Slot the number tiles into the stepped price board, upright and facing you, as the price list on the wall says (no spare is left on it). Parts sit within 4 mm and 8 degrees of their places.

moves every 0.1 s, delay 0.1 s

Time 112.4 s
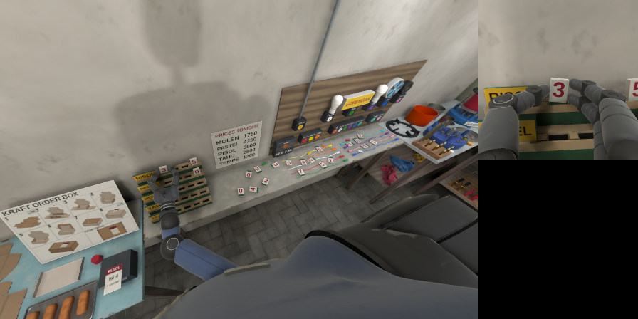C550 R401664370465487593592510537032t500473675i515529678m485527677e529692247 E479549

hold
hold
R499500499501500498500t500494502m500503501
R499500498502500496500
R499501498502500495500i500499499
R498501497502500495500
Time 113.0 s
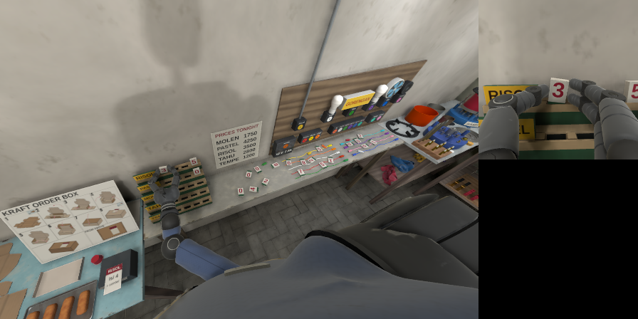C550 R401664369464487592593506537034t500472676i515529678m485529678e530692248 E479549

R499501496502500495500
R500501494502500496500
R501499492t500495501
R501497490t500492500i500503500m500503500
R502495489t500494500m500502500
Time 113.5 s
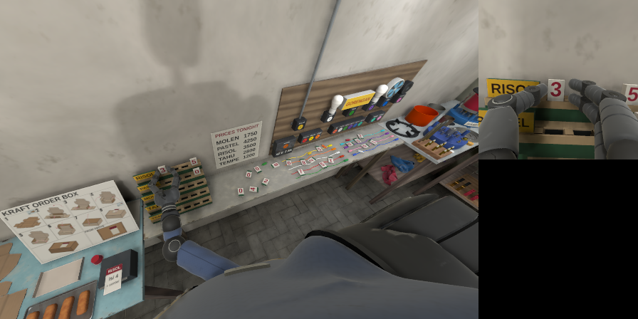C550 R401665367463486592593499537038t500468677i515528678m485531678e532693248 E479549

R502495490m500501500
R501496492500500501500t500502500m500499500
R500498494
Ri500501500
hold
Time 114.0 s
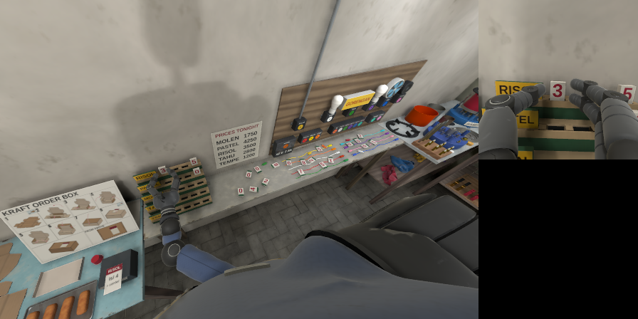C550 R402663363463486592593500537043t500466677i515531678m485532678e533693245 E479549

R500499499
hold
hold
hold
hold
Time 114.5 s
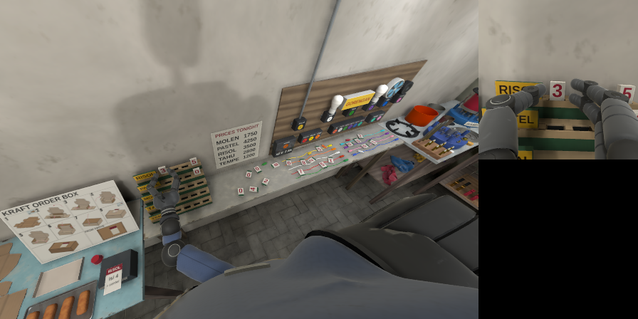C550 R402663363463486592593500537043t500466677i515532678m485531678e533693244 E479549

hold
hold
R505496499499500499500
R512494500
R522492503498500499500e519502503
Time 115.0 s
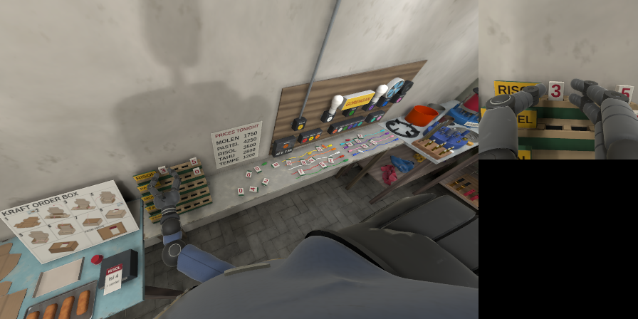C550 R404663364463487592593500537043t500466677i515532678m485531678e534693244 E479549

R531491507497500499500e525502505
R538492512497500499500e530502505
R542495515497500499500e534502505
R543498518497500498500e535501508
R541501519496500498500e534500509
